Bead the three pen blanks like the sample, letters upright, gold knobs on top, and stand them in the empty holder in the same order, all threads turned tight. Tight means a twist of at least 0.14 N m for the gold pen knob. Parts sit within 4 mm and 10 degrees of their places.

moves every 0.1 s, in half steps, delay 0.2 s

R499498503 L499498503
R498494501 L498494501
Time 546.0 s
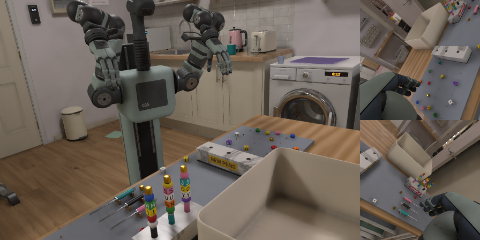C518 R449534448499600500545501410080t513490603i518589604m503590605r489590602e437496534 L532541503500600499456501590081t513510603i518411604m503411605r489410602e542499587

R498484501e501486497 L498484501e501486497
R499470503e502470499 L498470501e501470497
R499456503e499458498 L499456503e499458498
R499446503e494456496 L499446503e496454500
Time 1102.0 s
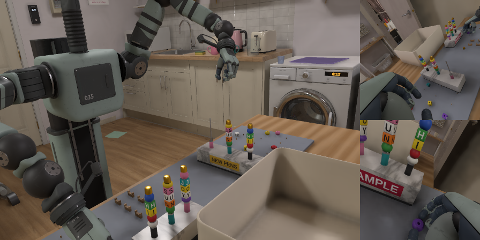C518 R462601356536591522553500415011t515522590i514555591m505537562r492534555e369533390 L533547484468594487463500593012t514478591i514443591m505463562r491466556e488470544

Rt500503500i500495500
Rt500504500
Rt500501500i500499500
Rt500503499i501498498m500500499r500500499
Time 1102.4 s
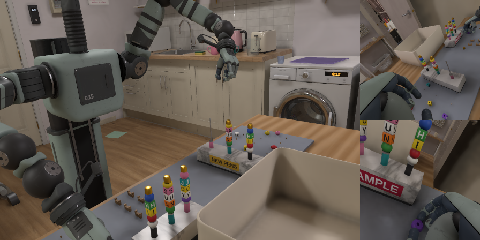C518 R462601356536591522553500415007t515523590i515550592m505537562r492534555e369533390 L533547484468594487463500593012t514478591i514443591m505463562r491466556e488470544

Rt500505498i501495497m500500497r500500497
Rt500506498
Rt500506498i501493497m500500497
Rm500500497r500500498
Rt500506498r500500498
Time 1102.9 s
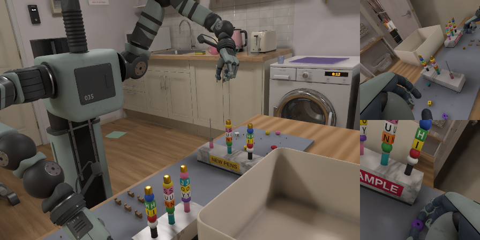C518 R462601356536591522553500415006t515525590i515550591m506537560r492534552e369533390 L533547484468594487463500593012t514478591i514443591m505463562r491466556e488470544

Rm500500497r500500498
R500498500
R500490500m500500497r500500498
R499478503t500505498i501494497
R502456508t500503499i501496498m500500498r500501498
R508436516t500502499i501497499m500501500
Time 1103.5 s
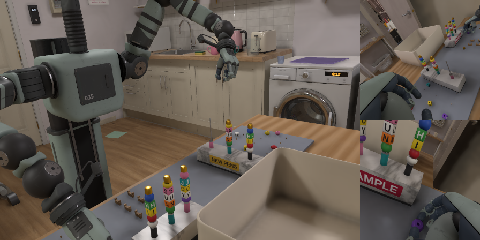C518 R462600356536591522553500415005t515525590i515550592m506537556r492534550e369532390 L533547483468594487463500593012t514478591i514443591m505463562r491466556e488470544

R522416536502500499500m500500501r500501500
R532402553r500500501
R537396562i500496498m500500501
R540396565m500500501e533456504
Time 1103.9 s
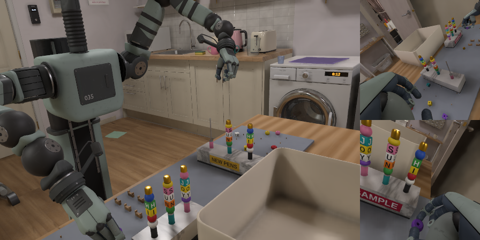C518 R464588359536590522553500415006t515525590i516550592m506537554r492535548e368527390 L533547483468594487463500593012t514478591i514443591m505463562r491466556e488470544

R545408574r500500501
R549422583
R556442593
R562462601
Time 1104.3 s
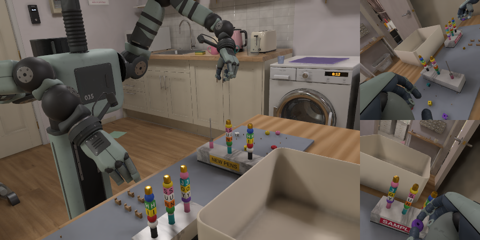C518 R473567373536590522553500415006t515525590i515550592m506537556r492535549e374517392 L533547484468594487463500593012t514478591i514443591m505463562r491466556e488470544

R566480606
R565492607e590478525
R565500607e595484532
R565504607e597484540
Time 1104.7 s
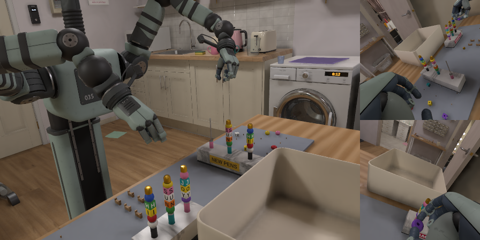C518 R486558394536591522553500415006t515525590i515550592m506537556r492535550e389508395 L533547484468594487463500593012t514478591i514443591m505463562r491466556e488470544

R565508607e599488548
R563512607
R564518605
R560520597499500498500
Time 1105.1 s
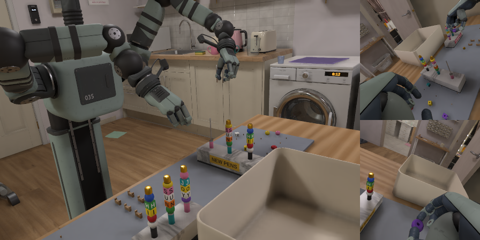C518 R500559417536591522553500415006t515525590i515550592m506537556r492535550e409504404 L533547484468594487463500593012t514478591i514443591m505463562r491466556e488470544

R545518576
R528512553
R510506526
hold
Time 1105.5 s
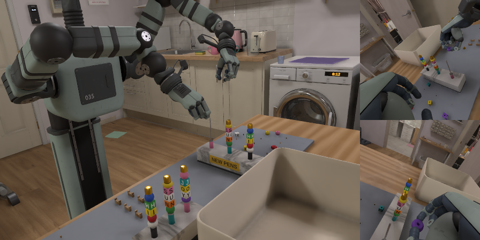C518 R512563437536591522553500415006t515525590i515550592m506537556r492535550e426504417 L534547484468594487463500593012t514478591i514443591m505463562r491466556e488470544

hold
R497498499
R501500502
R511502508497500499500
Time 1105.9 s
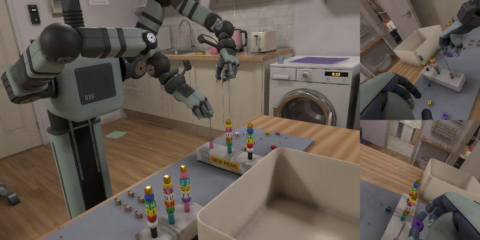C518 R514564441536591522553500415006t515525590i515550592m506537556r492535550e429504420 L533547484468594487463500593012t514478591i514443591m505463562r491466556e488470544

R518506514e521514516
R515508513499500498500
R507512505499500498500
R501514502499500498500
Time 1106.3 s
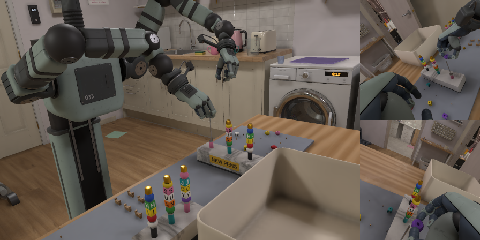C518 R516565442536591521553499415006t515525590i515550592m506537556r492535550e431505422 L533547484468594487463500593012t514478591i514443591m505463562r491466556e488470544

R498518501
R498530501
R498544501
R497552499
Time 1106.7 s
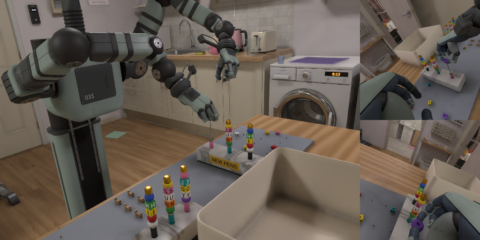C518 R518568443537590521553498415006t515525590i515550592m506537556r492535550e433507423 L533547484468594487463500593012t514478591i514443591m505463562r491466556e488470544

R497552499
R497544499
R496536500t500501499i501497498
R496520500t500501500i500499500
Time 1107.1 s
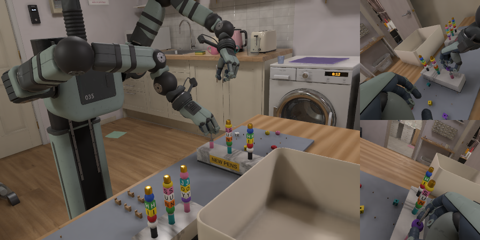C518 R518579443537590521553498415006t515525590i515550592m506537556r492535550e435513422 L533547484468594487463500593012t514478591i514443591m505463562r491466556e488470544

Rt500499500i500501500
hold
Rt500499500i500501500
Rt500498500
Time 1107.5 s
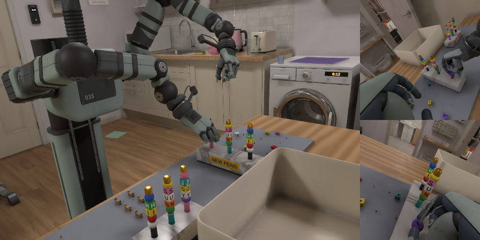C518 R518584443537590521553498415006t515525591i515551592m506537556r492535550e435515422 L533547484468594487463500593012t514478591i514443591m505463562r491466556e488470544

Rt500496500i500503499
Rt499492501i499509499m500500502r500499502
Rt499494500m500500504r500499504
Rt499498500i499506500m500500505r500499504
Rm500500504r500500503
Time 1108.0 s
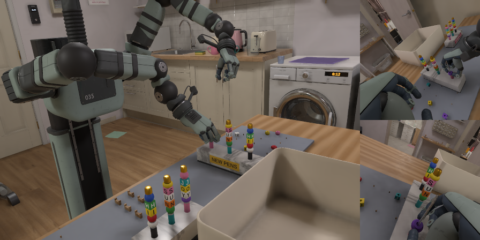C518 R518584443537590521553498415013t514520591i515555591m506537556r492535550e435515422 L533547484468594487463500593012t514478591i514443591m505463562r491466556e488470544

Rm500500503r500500502
Rt500501500
Rr500500501
hold
hold
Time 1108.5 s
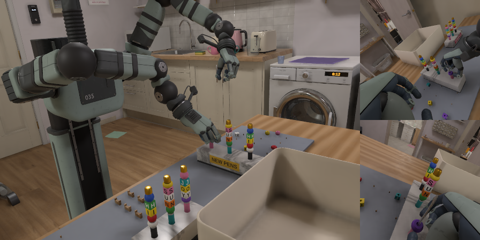C518 R518584443537590521553498415018t514518591i514561591m506537562r492534555e435515422 L533547484468594487463500593012t514478591i514443591m505463562r491466556e488470544

hold
R497498499
R495498498
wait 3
R479484488 L505522502501502502500t500501500i500499500
R459470475 L513550505499504503500
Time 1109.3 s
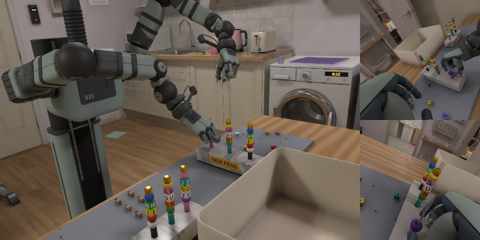C518 R518584443537590521553498415018t514518591i514561591m506537562r492534555e435515422 L533547484468594487463500593012t514478591i514443591m505463562r491466556e488470544

R437462457498490501500e437480439 L523580507497508504500
R421460442499480503500 L530598508498510505500
R409458431499476503500 L535610508498510505500
R404456431499474503500 L536612509498510505500
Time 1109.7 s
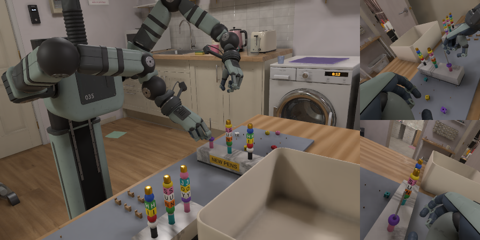C518 R508578436536591522557497418018t514518591i514561591m506537562r492534555e428512415 L537560485465593488467500594013t514479591i514442591m505463562r491466556e496475543

R401456432497474504500e363496437 L534608510498510505500
R402456430497474504500e360508450 L530600512497508504500
R404456429497474504500e361512465 L522576509499506503500
R404456429499474503500e366516480 L513550505
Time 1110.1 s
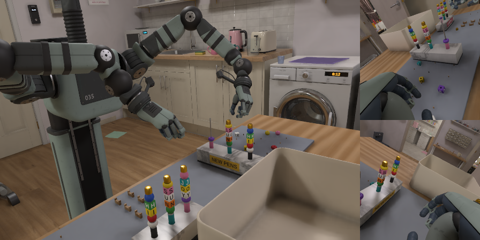C518 R488569421530592526571497430018t514518591i514561591m506537562r492534555e401508398 L545584487460591490474500597013t514479591i514442591m505463562r491466556e512494540

R401456428499474503500e375520494 L505522502500502500500
R402456430497472504500e391520504 L500504500
R404456429497472504500
R406456430497474504500
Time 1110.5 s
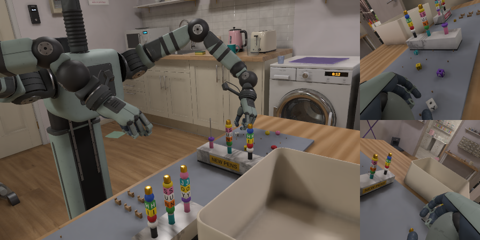C518 R468560405523593530583498444018t514518591i514561591m506537562r492534555e372512393 L548593488459591491477500597013t514479591i514442591m505463562r491466556e518506540

R407458432498476505500
R414462437498476505500
R433472452499480503500
R456480468498488501500
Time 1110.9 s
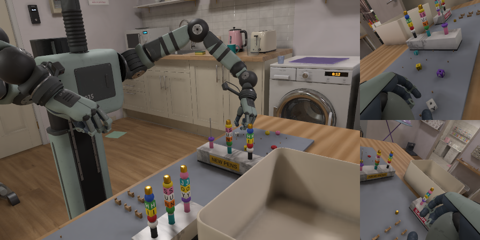C518 R448551390514594532592499461018t514518591i514561591m506537562r492534555e353515396 L548593488459591490477500597013t514479591i514442591m505463562r491466556e518506540

R478488486498494501500
R492496497
hold
hold
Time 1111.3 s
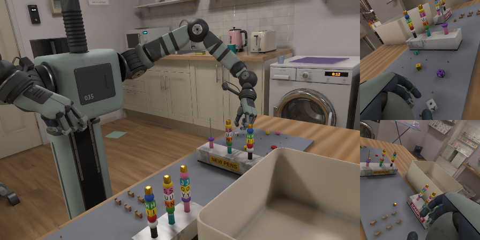C518 R440547384511594532595499469018t514518591i514561591m506537562r492534555e349515398 L548593488459591491477500597013t514479591i514442591m505463562r491466556e518506540

hold
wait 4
R499500503 L489514492
L482530486498502501500
L484534490
